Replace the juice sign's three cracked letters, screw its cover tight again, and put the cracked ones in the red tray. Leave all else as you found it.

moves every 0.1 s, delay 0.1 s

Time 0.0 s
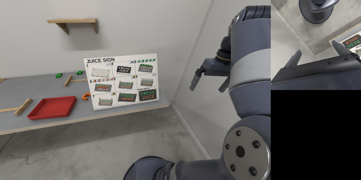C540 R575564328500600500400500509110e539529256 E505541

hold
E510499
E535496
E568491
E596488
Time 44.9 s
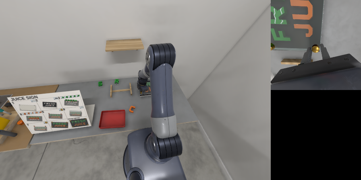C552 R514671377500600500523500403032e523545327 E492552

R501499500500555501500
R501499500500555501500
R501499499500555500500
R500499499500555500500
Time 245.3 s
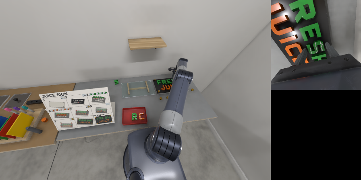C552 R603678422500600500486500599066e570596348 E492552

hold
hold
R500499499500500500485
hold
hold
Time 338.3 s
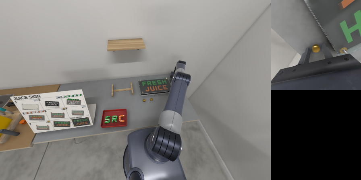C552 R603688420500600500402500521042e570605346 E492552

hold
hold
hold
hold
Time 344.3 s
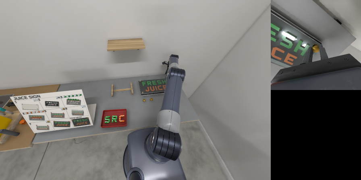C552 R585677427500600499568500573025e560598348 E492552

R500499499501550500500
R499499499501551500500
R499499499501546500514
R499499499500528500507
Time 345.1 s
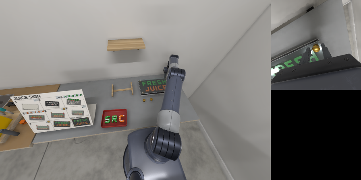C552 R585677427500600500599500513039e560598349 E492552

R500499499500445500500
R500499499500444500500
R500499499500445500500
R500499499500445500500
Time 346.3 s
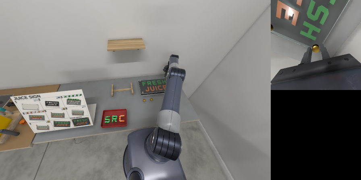C552 R585677427500600500412500548032e560598348 E492552

R500499499500445499500
R500499499500445499500
R499499499499444500500
R500499499499444500500
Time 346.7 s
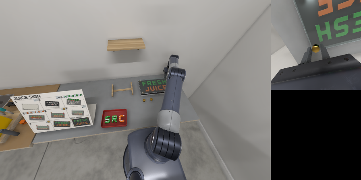C552 R585677427500600500406500466032e560598349 E492552

R500500499500445500500
R500499499500445500500
R500499499500446500500
R500499499500445500500
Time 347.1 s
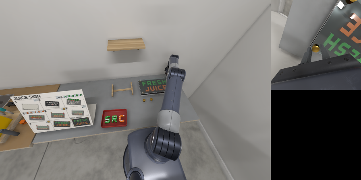C552 R585677427500600500462500407032e560598349 E492552

R500499499500445500500
R500499499500445500500
R499499499500444500500
R499499499500444499500
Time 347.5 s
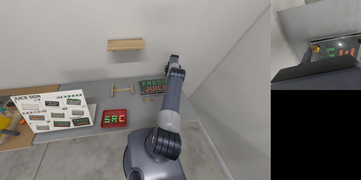C552 R585677427500600500543500410032e560598349 E492552

R500499499500449499500
R500499499500469500500
R500499499500489500500
R500499499500498500500
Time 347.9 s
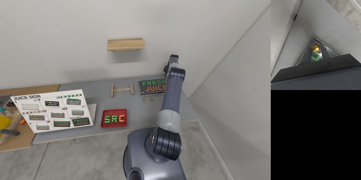C552 R585677427500600500586500450032e560598349 E492552

R500499499500500500486
hold
hold
hold
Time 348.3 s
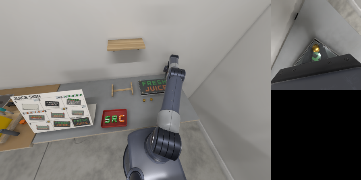C552 R585677427500600500587500450025e560598349 E492552

hold
hold
R499499499500523500490
R499499499501547500500
R499499499501554500500
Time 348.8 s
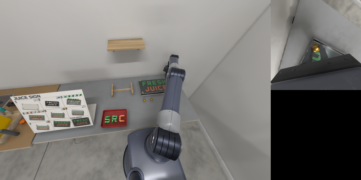C552 R585677427501600500565500424025e560598349 E492552

R499499499501555500500
R499499499501556501500
R499499499501555501500
R500499499501555500500
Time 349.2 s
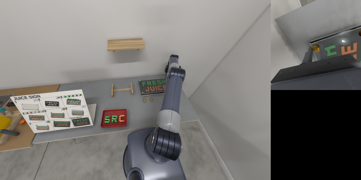C552 R585677427500600500487500401025e560598348 E492552

R500499499501555500500
R499499499501556500500
R499499499501555500500
R499499499501555500500
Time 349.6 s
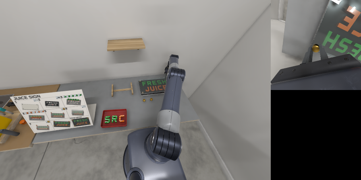C552 R585677427500600500418500443025e560598348 E492552

R499499499501555500500
R499499499501555500500
R499499499501555500500
R499499499500555500500
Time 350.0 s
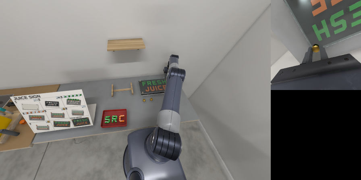C552 R585677427500600500403500524025e560598348 E492552

R499499499500555500500
R499499499501555500500
R499499499501555500500
R499499499500555500500
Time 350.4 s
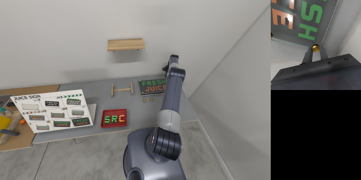C552 R585677427500600500452500588025e560598348 E492552

R499499499501556500500
R499499499501554500500
R499499499501555500500
R499499499501556500500
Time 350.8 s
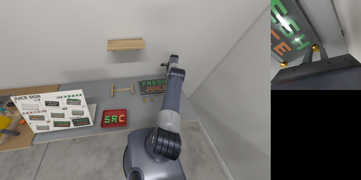C552 R585677427501600500533500594025e560598349 E492552

R499499499501555500500
R499499499501555500500
R499499499501556500500
R499499499501555500500
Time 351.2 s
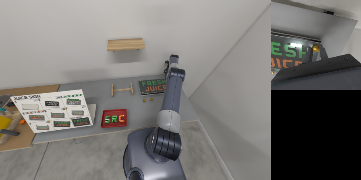C552 R585677427500600499592500538025e560598349 E492552

R499499499501551500514
R499499499501531500507
R499499499500511500500
hold
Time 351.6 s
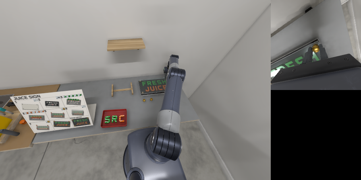C552 R585677427500600500599500490028e560598349 E492552

hold
hold
R500499499501496500500
R500499499501477500500
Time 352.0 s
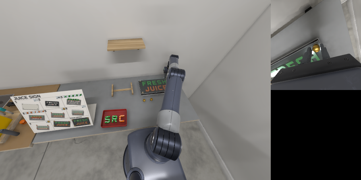C552 R585677427500600500600500492032e560598349 E492552

R500499499500456500500
R500499499500447499500
R500499499500445499500
R500499499500445500500
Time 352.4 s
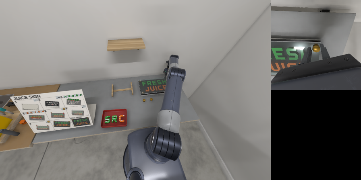C552 R585677427501600500579499561032e560597348 E492552

R500500499499444500500
R500499499499445500500
R500499499500445500500
R500499499500445500500
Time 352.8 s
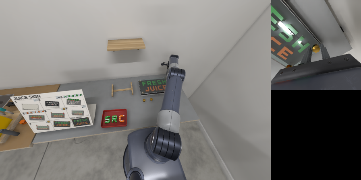C552 R585677427500600500508500600032e560598348 E492552

R500499499500444500500
R500499499500445500500
R500499499500445500500
R500499499499444500500
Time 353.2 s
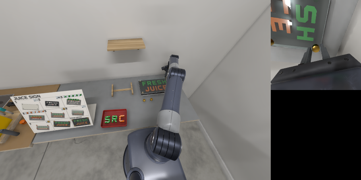C552 R585677427500600500431500572032e560598348 E492552

R499499499499445500500
R499499499500445500500
R500499498500445500500
R500499498500444499500
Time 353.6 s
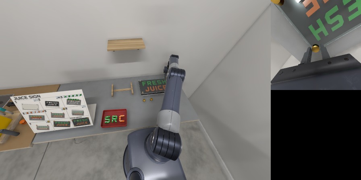C552 R585677427500600500400500497032e560598348 E492552

R500499499500445500500
R500499499500445500500
R500500499500445500500
R500499499500445500500
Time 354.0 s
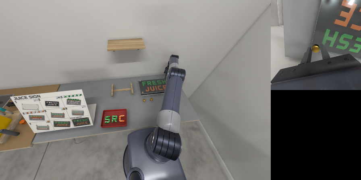C552 R585677427500600500436500424032e560598348 E492552

R500499499500445499500
R500499499500445499500
R499499499500445500500
R500499499499445500500
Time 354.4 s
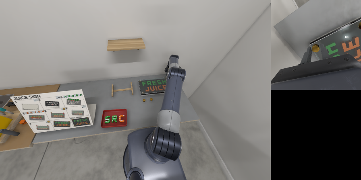C552 R585677427500600500514500401032e560597348 E492552

R500499499500445500500
R499499499500446500500
R500499499500450500500
R500499499500468500500
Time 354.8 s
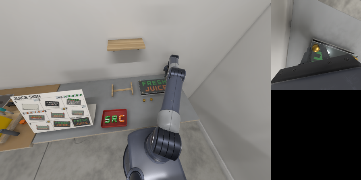C552 R585677427500600500581500442032e560598348 E492552

R500499499500489500500
hold
R500500499500500500486
hold
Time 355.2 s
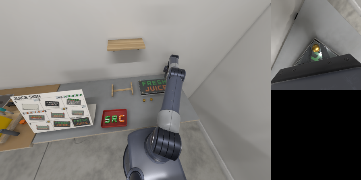C552 R585677427500600500587500450031e560598349 E492552

R500499499
hold
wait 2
R500499499500523500490
R500499499501547500500
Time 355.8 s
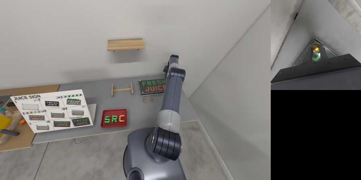C552 R585677427500600500584500446025e560598349 E492552

R500499499501554500500
R500499499500555500500
R500499499500555500500
R500499499501556500500
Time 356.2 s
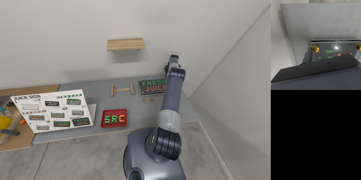C552 R585677427500600500518500402024e560598349 E492552

R500499499501555500500
R500499499501555500500
R500499499501555500500
R500499498501556500500
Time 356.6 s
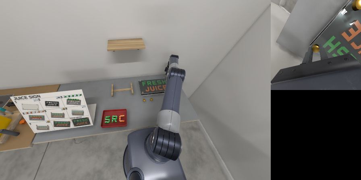C552 R585677427500600500439500421024e560598348 E492552

R500499498501555500500
R500499498500555500500
R500499498500554500500
R499499498500555500500
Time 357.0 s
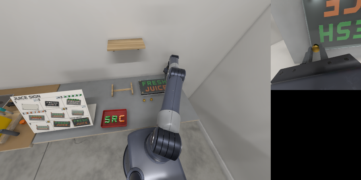C552 R585677427500600500400500492024e560598348 E492552

R499499498500556500500
R499499498500555500500
R499499498500555500500
R499499498500555500500
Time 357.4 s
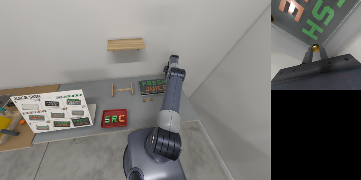C552 R585678427500600500427500569024e560598348 E492552

R499499498501555500500
R499499498501555500500
R499499499501556501500
R499499499501555501500
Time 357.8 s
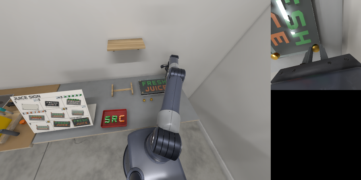C552 R585678427501600500503500600024e560598348 E492552

R499499499501555500500
R499499499501555500500
R499499499501555500500
R499499499501555500500
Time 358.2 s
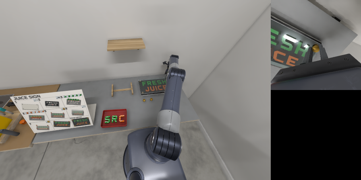C552 R585678427500600500576500565024e560598348 E492552

R499499499500555500500
R499499499500552500514
R499499499500532500508
hold
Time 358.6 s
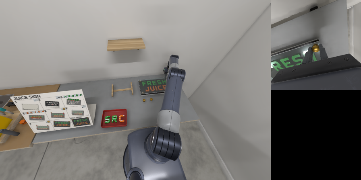C552 R585678427500600500600500494031e560598349 E492552

hold
R500499499500496500500
R500499499500477500500
R500499499500456500500
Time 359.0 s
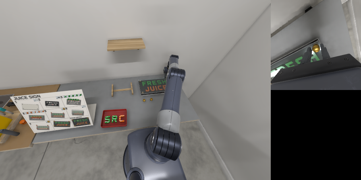C552 R585678427500600500600500497032e560598349 E492552

R500499499500447500500
R500499499500445500500
R500499499500444500500
R500499499500445500500
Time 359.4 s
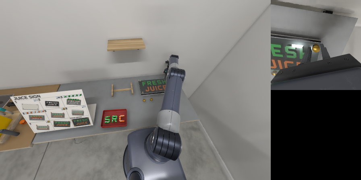C552 R585678427500600500572500569032e560598349 E492552

R500499499500445500500
R500499499500445500500
R500499499500445500500
R499499499500445500500
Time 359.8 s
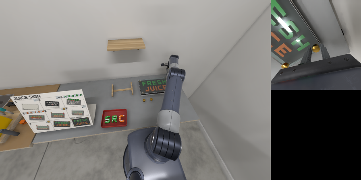C552 R585678427500600500497500600032e560598349 E492552

R499499499500445500500
R500499499500445500500
R500499499500446500500
R500499499500445500500
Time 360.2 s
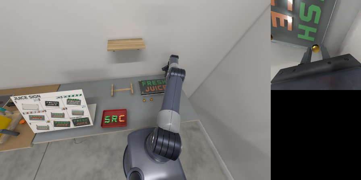C552 R585677427500600500423500564032e560598348 E492552

R500499499500445499500
R500499499500445499500
R499499499499445500500
R500499499499445500500
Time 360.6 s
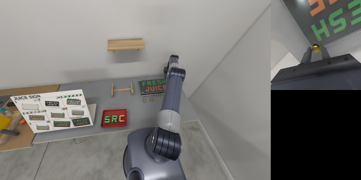C552 R585677427500600500401500487032e560598349 E492552

R500500499500445500500
R500499499500445500500
R500499499500445500500
R500499499500445500500
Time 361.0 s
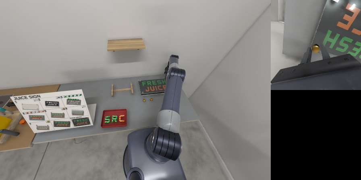C552 R585677427500600500444500417032e560598349 E492552

R500499498500445499500
R500499499500445499500
R499499499500445500500
R499500499500446500500
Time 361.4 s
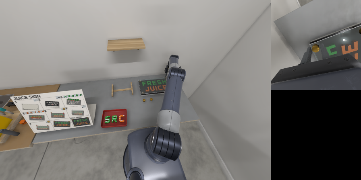C552 R585677427500600500524500403032e560598349 E492552

R500499499500445500500
R500499499500449500500
R500499499500468500500
hold
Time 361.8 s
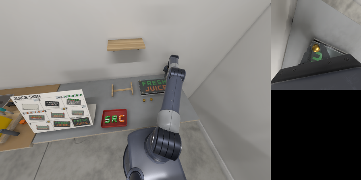C552 R585678427500600500585500447032e560598348 E492552

hold
R500499499500500500486
hold
hold
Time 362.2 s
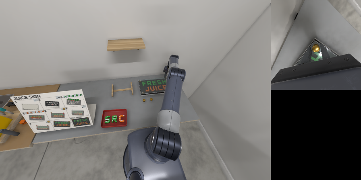C552 R585677427500600500587500450025e560598349 E492552

hold
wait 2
R500499499500523500490
R500499499500547500500
R500499499501554500500
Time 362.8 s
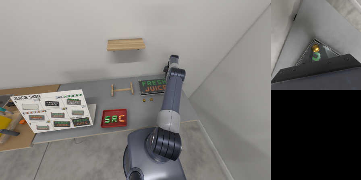C552 R585677427500600500572500431025e560598349 E492552

R500499499501554500500
R500499499500555500500
R500499499500555500500
R500499499501556500500
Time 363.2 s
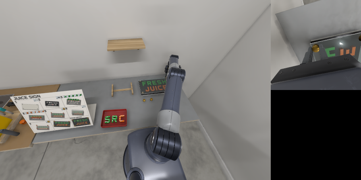C552 R585678427500600500498500400025e560598349 E492552

R500499499501556500500
R500499499501556500500
R500499499501555500500
R500499498501554500500
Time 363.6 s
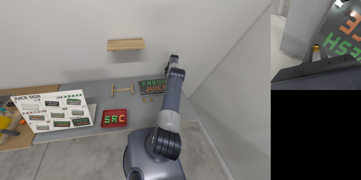C552 R585678427500600500424500435025e560598348 E492552

R500499498501556500500
R500499498500555500500
R499499498500555500500
R499499498500555500500
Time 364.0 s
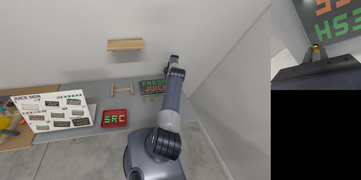C552 R585678427500600500401500513025e560598348 E492552

R499499498500555500500
R499499498500555500500
R499499498500556500500
R499499498501555500500
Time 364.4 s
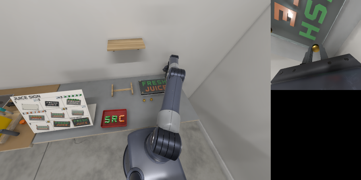C552 R585678427500600500443500582025e560598348 E492552

R499499499501555500500
R499499499501555500500
R499499499501556500500
R499499499501555501500
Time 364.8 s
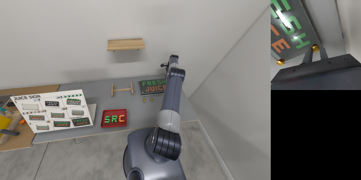C552 R585678427501600500523500597025e560598349 E492552

R499499499501555500500
R499499499501556500500
R499499499501556500500
R499499499501555500500
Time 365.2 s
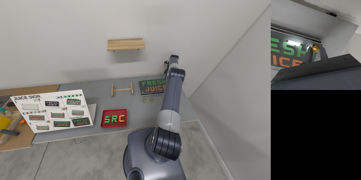C552 R585678427500600500588500547025e560598348 E492552

R499499499501550500515
R499499499500532500507
hold
hold
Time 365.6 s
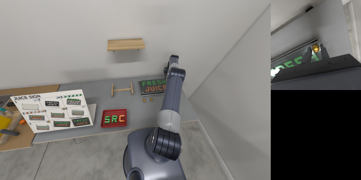C552 R585678427500600500599500490032e560598349 E492552

R500499499501496499500
R500499499500477500500
R500499499500456500500
R500500499500447500500
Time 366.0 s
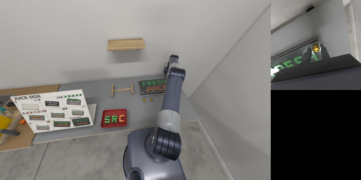C552 R585678427500600500599500514032e560598349 E492552

R500499499500445500500
R500499499500445500500
R500499499500445500500
R500499499500445500500
